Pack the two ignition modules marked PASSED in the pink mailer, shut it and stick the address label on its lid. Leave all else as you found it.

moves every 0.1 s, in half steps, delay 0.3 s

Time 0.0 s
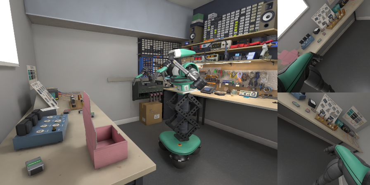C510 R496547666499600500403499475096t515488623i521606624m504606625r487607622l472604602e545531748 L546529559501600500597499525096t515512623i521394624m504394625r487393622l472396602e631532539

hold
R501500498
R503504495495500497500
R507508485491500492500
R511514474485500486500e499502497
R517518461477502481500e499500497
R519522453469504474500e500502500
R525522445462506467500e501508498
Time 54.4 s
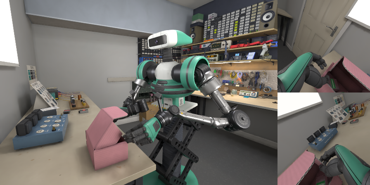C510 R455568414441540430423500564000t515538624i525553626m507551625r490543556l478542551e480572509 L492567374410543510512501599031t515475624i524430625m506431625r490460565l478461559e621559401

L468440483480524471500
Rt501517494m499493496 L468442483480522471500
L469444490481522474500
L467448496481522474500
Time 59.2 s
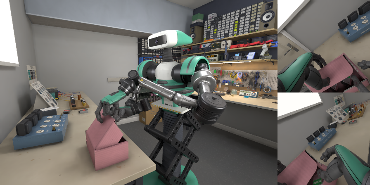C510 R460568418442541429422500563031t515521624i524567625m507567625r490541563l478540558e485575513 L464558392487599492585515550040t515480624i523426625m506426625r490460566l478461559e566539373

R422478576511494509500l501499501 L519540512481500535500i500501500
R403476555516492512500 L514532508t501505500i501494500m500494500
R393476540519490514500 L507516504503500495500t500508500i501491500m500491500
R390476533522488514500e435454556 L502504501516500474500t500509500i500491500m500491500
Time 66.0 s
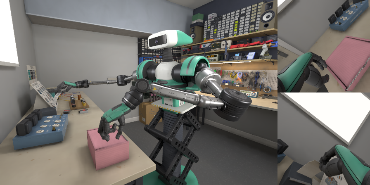C510 R338545517441567454447426459000t515539624i524549625m507551625r490542557l479541552e458528568 L474566369496600499598504518021t515471624i523435625m506435626r490460566l478461559e583534369

R527492467499486502500e506506506
R555486433497474501500e512506512 Le502494497
R571486412496466500500e512504512
R571484412494464501500
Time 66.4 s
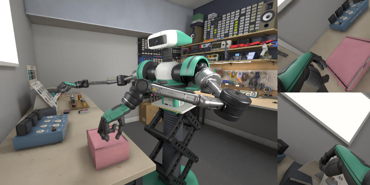C510 R337545516442567454448426459000t515539624i523549625m507551625r490542556l478541551e458528568 L474566368496600499598504518021t515471624i523435625m506435626r490460566l478461559e583534369

R570486414494464501500
R570486414494464501500
R569486411496464500500
R569486411496464500500
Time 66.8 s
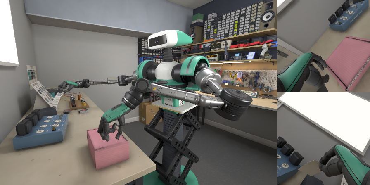C510 R352542499453565440459424450000t515539624i523549625m507551625r490542556l478541551e460529570 L474566368496600499598504518021t515471624i523435625m506435626r490460566l478461559e583534369

R569484411494464501500
R571486412494464501500
R569486411496464502500
R568484413496466502500
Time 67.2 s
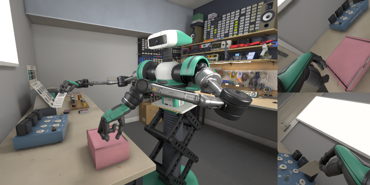C510 R366539481469563429473422443000t515539624i523549625m507551625r490542556l478541551e459530568 L474566368496600499598504518021t515471624i523435625m506435626r490460566l478461559e583534369

R569484411496466500500
R569486411496466500500
R571490412496466500500
R573492413494470501500
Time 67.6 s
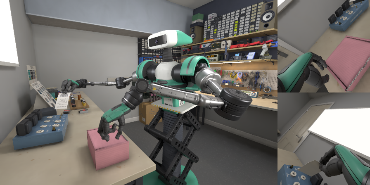C510 R381536462487560421488420441000t515539624i523549625m507551625r490542556l478541551e456533562 L474566369496600499598504518021t515471624i523435625m506435626r490460566l478461559e583534369

R578498416497474501500
R582504421497478501500
R586510426497482501500t500509497m499497499r500501499l500501499e502526471
R587516427497486501500
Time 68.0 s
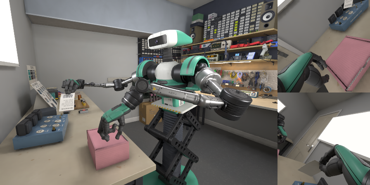C510 R396535444504558419501419442000t515539624i523549625m507551625r490542556l478541551e453537553 L474566368496600499598504518021t515471624i523435625m506435626r490460566l478461559e583534369

R589520428497490501500
R590522431500492500500
R590522434500494500500
R590522434498492499500
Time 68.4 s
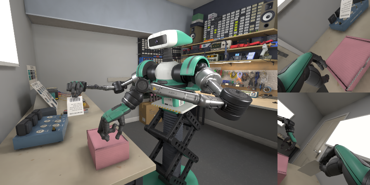C510 R413537429514557419509418443000t515539624i523549625m506551625r490543555l478542551e452541546 L474566368496600499598504518021t515471624i523435625m506435626r490460566l478461559e583534369

R591522432497492501500
R591522432499492502500
R591522432499492502500
R590524434500492500500
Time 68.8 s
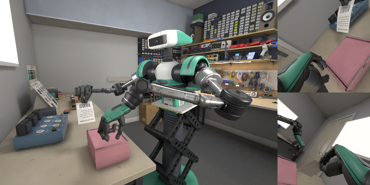C510 R432542415518557420511418445000t515539624i523549625m506551625r490543555l478542551e453545542 L474566369496600499598504518021t515471624i523435625m506435626r490460566l478461559e583534369

R588526434498494499500
R579532441496494500500
R554540463494496499500
R522548488492498497500e539550482
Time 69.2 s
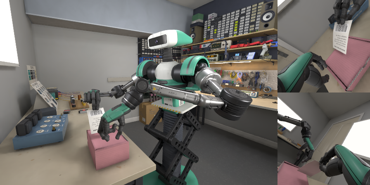C510 R452547400523556420515417446000t515539624i523549625m506551625r490543555l478542551e454550531 L474566368496600499598504518021t515471624i523435625m506435626r490460566l478461559e583534369

R500548507e539546498
R492548516496500500500e534536507
R488542523
R486544527
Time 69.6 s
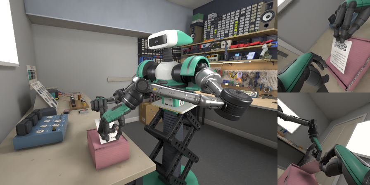C510 R459555395525553419515415450000t515539624i523549625m506551625r490543555l478542551e459556526 L474566368496600499598504518021t515471624i523435625m506435626r490460566l478461559e583534369

R488540523503500499500
R488534519
R494520510
R500508504502500501500
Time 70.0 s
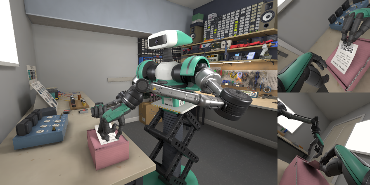C510 R457564399525552418515414451000t515539624i523549625m506551625r490543555l478542551e465562528 L474566368496600499598504518021t515471624i523435625m506435626r490460566l478461559e583534369

R500500500
hold
Rt499509497m500496498
Rt500514495i498492497m499494497r500500501 L492504516
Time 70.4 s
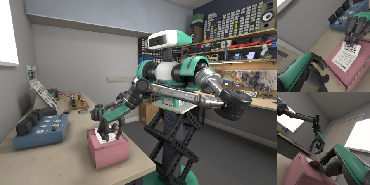C510 R455568401524553419515415449000t515539624i523549625m506551625r490543555l478542551e466563530 L474566368496600499598504518021t515471624i523435625m506435626r490460566l478461559e583534369

Rt500515494i498491496m499493496 L479514541500502500500
Rt500516494m499492496 L469522561
Rt501516494 L469526561500502500500
Rr500500499 L476528546500502500500
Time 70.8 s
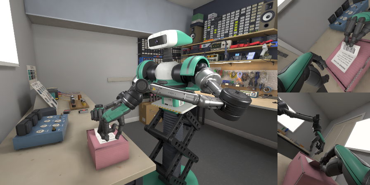C510 R455568401524553419515415449000t514539624i523548625m506551625r490543556l478542551e466563530 L473566370496600499598504518021t515471624i523435625m506435626r490460566l478461559e583534369

L489530526
R502496501t500508497i498496498m500496498 L495526511
R502492501502498501500t499500500i499500500m500499500r500500501
R499490502t500499500i500501500m500501500
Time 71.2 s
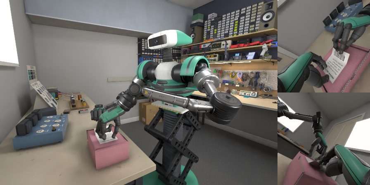C510 R455568401524553419515415449000t514539624i524548625m506551625r490543556l478542551e466563530 L468572381496600499599504516021t515471624i523435625m506435626r490460566l478461559e577538371

R496488502503498499500t501499500i501502500m500502500 Lt501498500m500501499
R496490502t501501499i501501500m500501499 Lt501494499i500502500m500503499r500500498l501500498
R497492501502500501500t500501499i501502500m500501500 Lt501494499m500503499r500500497
R499496502t500495499i500509500m500509500r500499502l500499501 Li500502499l501500497
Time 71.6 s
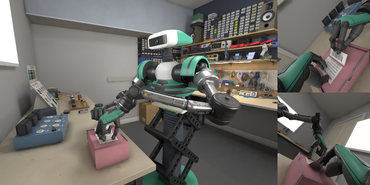C510 R456567401525554420516416448000t514535624i524548624m506552625r490543556l478542550e464562530 L467573382496600499599504516021t515471624i523435625m506436625r490460566l478461559e576539371

Rt501488500i500514501m500514501r500500503l500499503 Lr499500497
Rt501487499i501513500m500512500r500499504l501498506 Lt499500500i500501500m500499500l500500498
Rt502490499i499509500l500499504 Lt499506502i500498501m500497501r500500502l500500503
Rt503494500r500497504l500500502 Lt499507502r500499504l500500503
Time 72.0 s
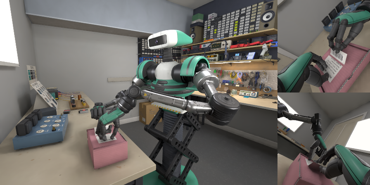C510 R455566401525555420516416448009t514531624i524554624m506557625r490542558l478541551e464561530 L467573382495600499599505516014t516466623i523437624m506439624r491460563l479461556e576539371

Rt503498500i499503501r500498504l500500502 Lt499508502
R500500504 Lt498508502m500498501r500500502l500500502
R496498510t502502500r500500502 Lt498508502l500500501
R492498514502500501500t502503501l501500502 Lt498508501
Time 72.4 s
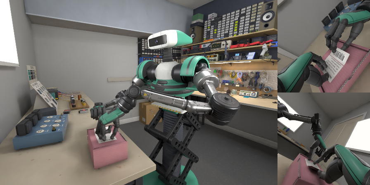C510 R455566401525555420516416448032t514519624i524566625m506566625r490540563l478540556e464561530 L467573382495600500599505516016t516467623i523436625m506437625r490459565l479461558e576539371

R488496516t500504501r500501501 Lt497508501
R485494521502500501500t499504500 Lt497508501m500499500
R487494525t498504500l500499501 Lt497508502
R484492530t499504500
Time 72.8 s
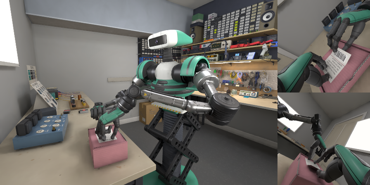C510 R454566403525555420517417447031t517521624i524567626m506566625r490540565l478540558e463561531 L467573382495600500599505516019t516470624i523436625m506435625r490460566l479461560e576539371

R482492533t499503500
R482494529 Lt497507501m500501500
R491496515
hold
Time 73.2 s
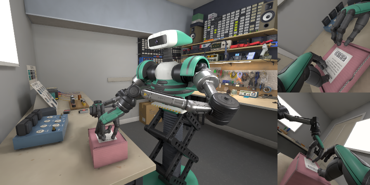C510 R451564409524556421517417447026t515525624i524567626m506566625r490540566l478539560e463559536 L467573382495600500599505516022t516471625i523436625m506435625r490460566l479461559e576539371

R499500497 Lt497505501
hold
R497496505t500497500i500503500m500503500 L502508497t497504500
R485476535503506499500t500492500i500508500m500509500 L496498500498508499500t497503500
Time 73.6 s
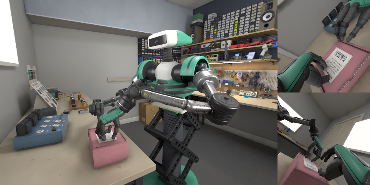C510 R450564412525556421517417447025t515526624i524567626m506566625r490540566l478539560e462558539 L467573382496600500599504516023t515473625i523436625m506435625r490460566l479461559e576539371

R470456571503512499500t500487500i500513500m500514500 L488486509500514500500t498502500
R463436590500512500500t500484500i500516500m500516500 L475482536t498500500
R461428589t500484500i500515500m500515500 L468488560499504502500t501496499
R462424585e501454564 L476510551t502496499
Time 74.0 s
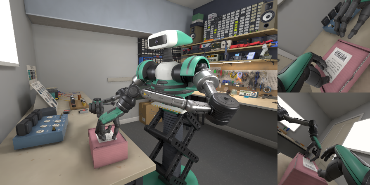C510 R448561416523556421515417446036t515521624i524573626m506573625r490540566l478539560e462557541 L467573382496600499599504513025t513476625i523436625m506435625r490460566l479461559e575539371

R463430576 L489526521
R478454547 L500524500
R491480518 L502508497t501499500
L501498498
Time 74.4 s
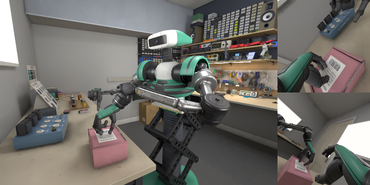C510 R439545436519556420513417445071t515503625i524590626m506590625r490540566l478539560e462545561 L461573391496600499599504510022t514472624i523436625m506435625r490460566l479461560e569541373

L498486503
L483482532
L471488558e458500511
L477508552
